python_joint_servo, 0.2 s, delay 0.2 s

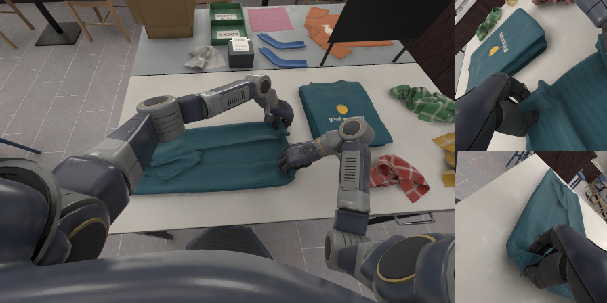R joints 42 19 -37 89 53 -111 -93, 383 -172 829, -1 5 -100, -20 98 5, 4, tips 15 40 122, 21 59 124, 4 60 124, -13 57 122, -28 59 109. L joints -6 64 -76 38 90 -49 -47, 562 -128 828, 0 1 -100, -21 98 1, 4, tips 16 -42 122, 21 -61 125, 4 -61 125, -13 -58 122, -28 -59 110. Torso joints 609. Base. Head 8 62. Camera 98 7 1451, 46 7 -88, 14 -99 0
right.servo_j([0.727, 0.332, -0.637, 1.547, 0.924, -1.930, -1.622])
right.gripper.move(0.004)
right.move_thumb(0.015, 0.040, 0.122)
right.move_index(0.021, 0.059, 0.124)
right.move_middle(0.004, 0.060, 0.124)
right.move_ring(-0.013, 0.057, 0.122)
right.move_little(-0.028, 0.059, 0.109)
left.servo_j([-0.107, 1.117, -1.328, 0.655, 1.567, -0.858, -0.822])
left.gripper.move(0.004)
left.move_thumb(0.016, -0.042, 0.122)
left.move_index(0.021, -0.061, 0.125)
left.move_middle(0.004, -0.061, 0.125)
left.move_ring(-0.013, -0.058, 0.122)
left.move_little(-0.028, -0.059, 0.110)
torso.move(0.609)
base.move(0.000, 0.000, 0.000)
head.move(0.141, 1.081)

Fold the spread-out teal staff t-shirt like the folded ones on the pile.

right.servo_j([0.677, 0.388, -0.649, 1.689, 1.021, -1.992, -1.411])
right.gripper.move(0.000)
right.move_thumb(0.017, 0.050, 0.118)
right.move_index(0.020, 0.052, 0.122)
right.move_middle(0.004, 0.058, 0.123)
right.move_little(-0.028, 0.058, 0.109)
left.servo_j([0.068, 1.154, -1.344, 0.908, 1.537, -0.919, -0.711])
left.gripper.move(0.000)
left.move_thumb(0.017, -0.050, 0.118)
left.move_index(0.020, -0.053, 0.123)
left.move_middle(0.004, -0.058, 0.124)
left.move_ring(-0.013, -0.057, 0.122)
left.move_little(-0.027, -0.059, 0.110)
